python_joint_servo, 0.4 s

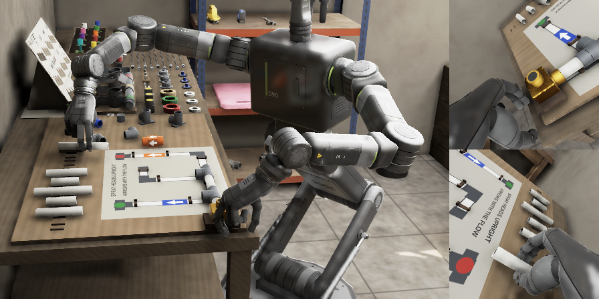R joints 114 53 -115 79 117 -47 -25, 602 -296 920, 0 -1 -100, 76 65 0, 17, tips 15 30 124, 24 61 125, 7 62 125, -10 41 57, -22 41 51. L joints 77 49 -63 78 84 -64 -15, 613 272 886, 0 0 -100, -78 63 0, 44, tips 15 -17 124, 24 -76 125, 7 -76 125, -10 -40 66, -21 -39 60. Torso joints 226. Base. Camera 1534 1039 1571, -69 -61 -38, -67 74 2
right.servo_j([1.981, 0.919, -2.006, 1.372, 2.041, -0.818, -0.431])
right.gripper.move(0.017)
right.move_thumb(0.015, 0.030, 0.124)
right.move_index(0.024, 0.061, 0.125)
right.move_middle(0.007, 0.062, 0.125)
right.move_ring(-0.010, 0.041, 0.057)
right.move_little(-0.022, 0.041, 0.051)
left.servo_j([1.348, 0.852, -1.092, 1.364, 1.468, -1.118, -0.262])
left.gripper.move(0.044)
left.move_thumb(0.015, -0.017, 0.124)
left.move_index(0.024, -0.076, 0.125)
left.move_middle(0.007, -0.076, 0.125)
left.move_ring(-0.010, -0.040, 0.066)
left.move_little(-0.021, -0.039, 0.060)
torso.move(0.226)
base.move(0.000, 0.000, 0.000)

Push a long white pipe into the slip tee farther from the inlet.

right.servo_j([2.149, 0.931, -2.148, 1.815, 1.438, -0.762, 0.597])
right.gripper.move(0.001)
right.move_thumb(0.017, 0.050, 0.117)
right.move_index(0.022, 0.051, 0.121)
right.move_middle(0.006, 0.053, 0.121)
right.move_ring(-0.010, 0.042, 0.057)
right.move_little(-0.021, 0.042, 0.051)
left.servo_j([1.345, 0.849, -1.093, 1.358, 1.467, -1.114, -0.265])
left.move_thumb(0.015, -0.018, 0.124)
torso.move(0.227)
